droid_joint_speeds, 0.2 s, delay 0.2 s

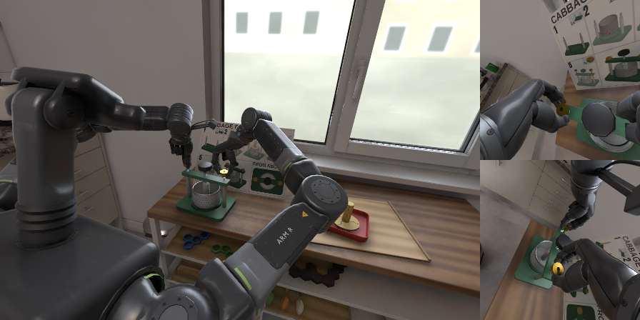R joints 115 27 -75 76 112 -78 -29, 584 -47 175, 0 0 -100, 15 99 0, 22, tips 15 28 124, 24 65 125, 6 64 125, -10 43 56, -22 42 51. L joints 134 22 -99 93 80 -101 104, 586 109 173, 0 0 -100, -78 -63 0, 23, tips 15 -26 125, 24 -64 125, 6 -64 126, -10 -42 58, -21 -41 53. Torso joints 115. Base. Camera -25 -341 539, 84 33 -43, 38 -93 3

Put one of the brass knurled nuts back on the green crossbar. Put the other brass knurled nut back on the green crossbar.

[-0.01, 0.00, 0.00, 0.00, 0.00, 0.00, 0.00, 0.93, 0.000, 0.000, 0.000, 0.000, 0.000, 0.000, 0.000, 0.000, 0.000, 0.000, 0.000, 0.000, 0.000, 0.000, 0.000, 0.00, 0.00, 0.00, 0.00, 0.00, 0.00, 0.00, 0.93, 0.000, -0.014, -0.001, -0.002, 0.005, 0.000, 0.000, 0.011, -0.005, 0.000, 0.000, 0.000, 0.000, -0.004, -0.006, 0.000, 0.000, 0.000, 0.00]
